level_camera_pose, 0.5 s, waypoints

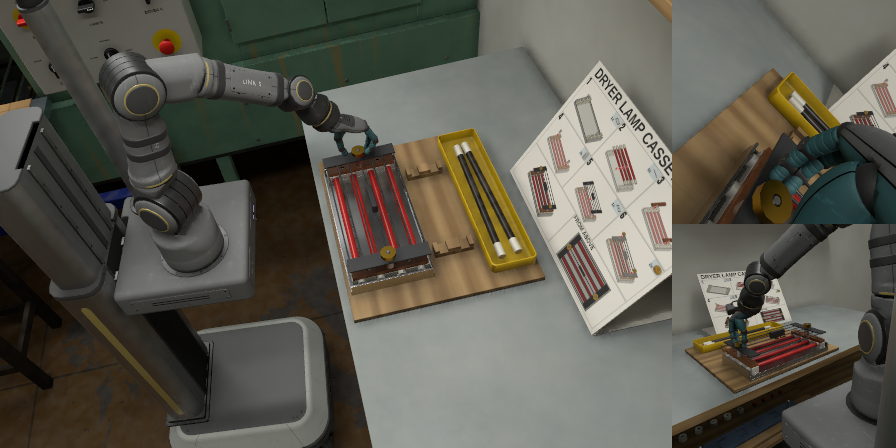R -80 907 930, -2 100 -1, 99 2 13, 35, tips 13 16 105, 20 64 105, 5 63 105. Base. Camera 1009, -11 78 62, 99 13 0
R480727483498600499599502513035t500500500i500500500m500500500 B500500500

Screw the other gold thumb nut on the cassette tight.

R481727482499600500568500574035
